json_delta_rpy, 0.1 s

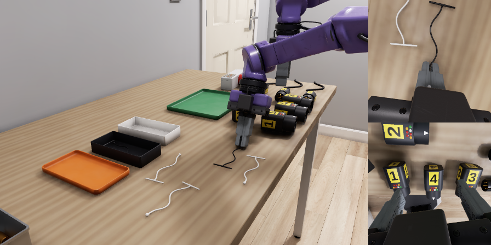R 545 -216 132, 0 0 -100, 0 -100 0, 94. L 611 13 16, 7 36 -93, 99 -14 2, 4. Camera 480 708 346, 36 -86 -37, -93 -37 -2

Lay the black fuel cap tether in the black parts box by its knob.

{"left": {"position": {"x": -0.2, "y": -0.4, "z": 6.9}, "grip": 0.00}}
